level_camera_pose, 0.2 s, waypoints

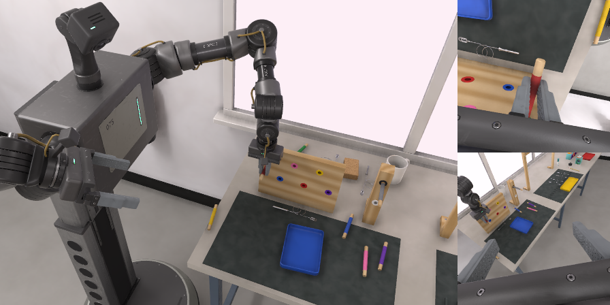R -192 570 540, 83 50 24, 34 -11 -94, 110. L 134 1012 1020, 1 100 4, -93 0 37, 12. Base. Camera 1204, 0 67 74, 100 -1 0
R452642385583550524534489406110 L533753505501600504407500537012 B500500500

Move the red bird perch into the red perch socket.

L531753499501600503407499537000 B499500500
